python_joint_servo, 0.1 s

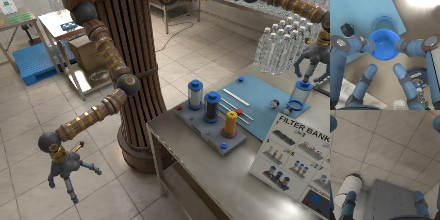R joints -16 58 89 89 -58 -90 -62, 625 -553 -7, 0 0 -100, 99 -17 0, 195, tips 0 -110 179, 109 0 179, 0 109 179, -109 0 179. L joints 56 92 -101 50 99 -83 -73, 774 679 213, 0 0 -100, -41 91 0, 52, tips 0 36 179, 36 0 179, -1 -36 178, -36 0 179. Torso joints 435. Base. Camera 1322 -325 924, -68 26 -69, 43 90 -8
right.servo_j([-0.287, 1.014, 1.549, 1.551, -1.005, -1.577, -1.082])
right.gripper.move(0.195)
right.move_thumb(0.000, -0.110, 0.179)
right.move_index(0.109, 0.000, 0.179)
right.move_middle(0.000, 0.109, 0.179)
right.move_ring(-0.109, 0.000, 0.179)
left.servo_j([0.974, 1.611, -1.760, 0.869, 1.725, -1.451, -1.267])
left.gripper.move(0.052)
left.move_thumb(0.000, 0.036, 0.179)
left.move_index(0.036, 0.000, 0.179)
left.move_middle(-0.001, -0.036, 0.178)
left.move_ring(-0.036, 0.000, 0.179)
torso.move(0.435)
base.move(0.000, 0.000, 0.000)

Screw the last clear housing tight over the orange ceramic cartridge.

left.servo_j([0.982, 1.609, -1.761, 0.887, 1.719, -1.440, -1.247])
left.gripper.move(0.053)
left.move_middle(0.000, -0.036, 0.178)
left.move_ring(-0.035, 0.000, 0.179)
